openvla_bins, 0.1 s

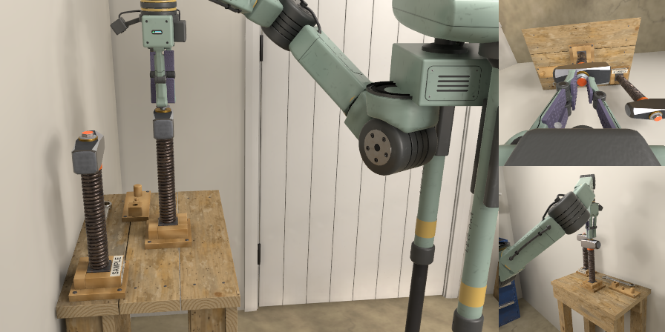R -161 -131 1112, -1 94 33, 4 33 -94, 16. Base. Camera 536, 0 -94 -33

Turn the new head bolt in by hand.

128 128 128 128 167 142 1 128 128 128
